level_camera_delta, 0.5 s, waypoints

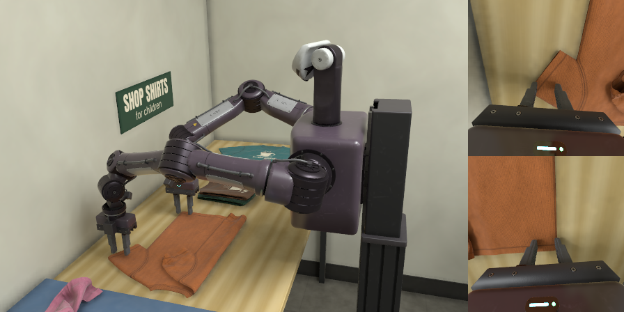R -207 735 1447, 0 100 0, -95 0 31, 35. L -377 733 1192, 0 100 0, 95 0 -32, 36. Base. Camera 1539, -1 35 94, 100 4 0

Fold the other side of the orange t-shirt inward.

R499501499 L500502500 B500500500
